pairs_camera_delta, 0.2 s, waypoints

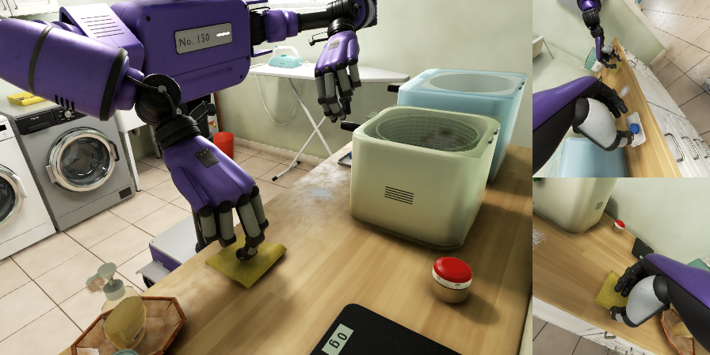R -69 138 782, 7 88 47, 74 27 -61, 44, tips 26 47 217, 41 117 219, 11 117 219, -17 71 115, -37 68 104. L 246 -218 1159, 31 91 26, 51 -39 76, 56, tips 26 -41 218, 41 -122 220, 11 -123 219, -17 -70 116, -37 -68 105. Camera 515, -7 -88 -47

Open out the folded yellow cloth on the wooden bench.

R: position x=+0 y=+3 z=+1 rotation rx=+0.0 ry=+0.1 rz=-0.1 grip=+3 thumb thumb_x=+0 thumb_y=-1 thumb_z=+1 index index_x=+0 index_y=+2 index_z=+0 middle middle_x=+0 middle_y=+2 middle_z=+0 ring ring_x=+0 ring_y=+0 ring_z=+1 little little_x=+1 little_y=+0 little_z=+1 | L: rotation rx=+0.1 ry=-0.3 rz=-0.2 grip=-1 thumb thumb_x=+0 thumb_y=+0 thumb_z=+0 index index_x=+0 index_y=+0 index_z=+0 middle middle_x=+0 middle_y=+0 middle_z=+0 ring ring_x=+0 ring_y=+0 ring_z=+0 little little_x=+0 little_y=+0 little_z=+0
